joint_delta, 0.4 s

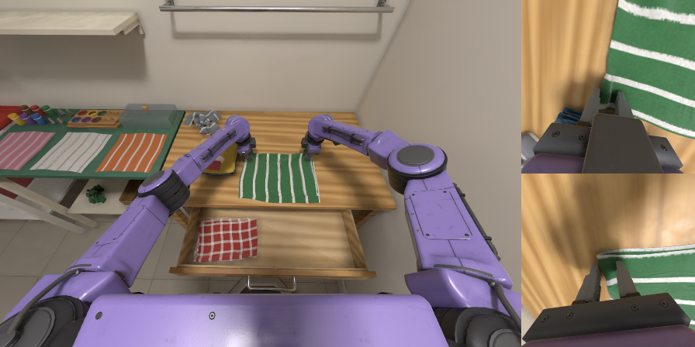R joints 90 21 58 50 -57 -64 -45, 689 -219 826, 22 0 -98, -98 -1 -22, 30. L joints 68 3 112 37 -94 -81 -36, 686 52 824, 22 -16 -96, -98 -1 -22, 30. Torso joints 755. Base. Head 0 54. Camera 123 0 1460, 58 0 -81, 0 -100 0

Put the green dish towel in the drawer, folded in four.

R499490497480479538489499 L511491488477476552474499 B500500500 E501500
